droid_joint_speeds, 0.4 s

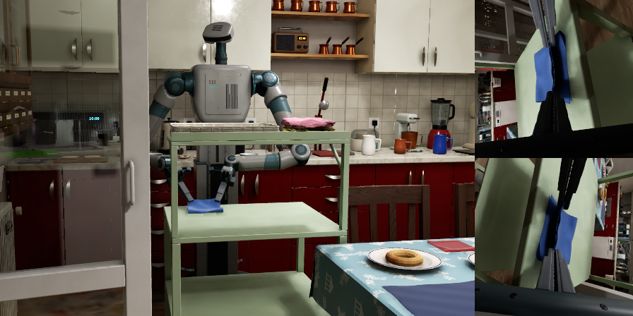R joints -20 29 -16 122 -164 35 -71, 473 -210 831, 77 34 -54, 58 0 82, 2. L joints 35 19 -97 110 -24 -70 6, 486 -90 830, 75 -39 -53, -58 0 -82, 2. Torso joints 839. Base. Camera 2793 -467 1301, -97 20 -12, 20 98 1

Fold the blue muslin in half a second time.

[-0.03, -0.06, 0.05, -0.01, 0.05, -0.03, -0.12, 1.00, -0.02, 0.00, 0.00, -0.02, -0.04, 0.01, 0.02, 1.00, 0.000, 0.000, 0.000, 0.000]
